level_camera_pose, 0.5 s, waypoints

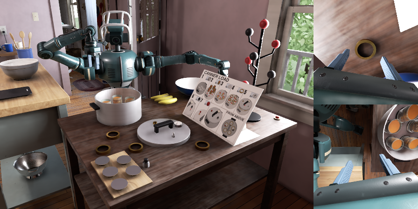R -389 364 1479, -1 100 0, 71 1 -71, 72. L 424 577 1522, 0 100 1, -99 0 14, 84. Base. Camera 638, 0 39 92, 100 0 0
R403591620499600500571501429072 L606644630500600501401500514084 B500500500

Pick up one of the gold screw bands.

L606656631500600500401500514084
